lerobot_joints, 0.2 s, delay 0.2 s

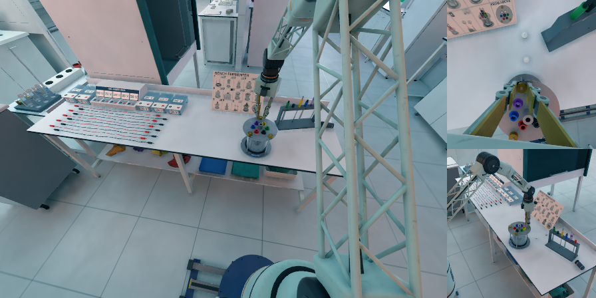R joints -9 50 87 -1 43 28, 900 135 203, 0 -1 -100, -31 -95 1, 29. Torso joints 241. Base. Camera 55 224 865, 62 11 -78, 18 -98 0
{"j1.pos": -9.0, "j2.pos": 49.9, "j3.pos": 87.1, "j4.pos": -0.6, "j5.pos": 43.0, "j6.pos": 27.7, "grip.pos": 16, "t1.pos": 241.5, "forward.pos": 0.0, "left.pos": 0.0, "turn_left.pos": 0.0}

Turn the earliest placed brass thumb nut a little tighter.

{"j1.pos": -9.0, "j2.pos": 49.9, "j3.pos": 87.0, "j4.pos": -0.6, "j5.pos": 43.2, "j6.pos": 41.7, "grip.pos": 7, "t1.pos": 241.5, "forward.pos": 0.0, "left.pos": 0.1, "turn_left.pos": 0.0}
